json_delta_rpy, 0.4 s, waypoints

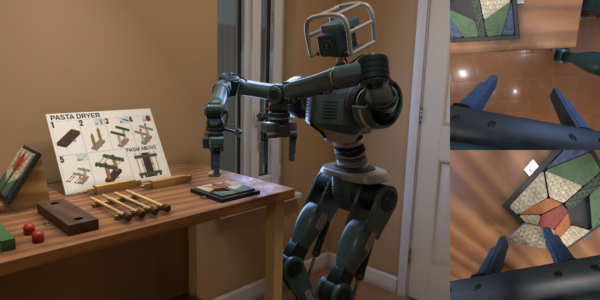R 525 -87 70, -1 -1 -100, 35 94 -1, 61. L 410 136 133, -1 1 -100, -100 9 1, 90. Base. Camera 1240 1273 405, -48 -86 -17, -87 48 0

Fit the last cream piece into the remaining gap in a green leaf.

{"right": {"position": {"x": 11.9, "y": 25.6, "z": 0.1}, "rotation": {"roll": 0.0, "pitch": 0.1, "yaw": 26.2}, "grip": 0.46}, "left": {"position": {"x": -0.2, "y": -0.2, "z": 0.0}}}
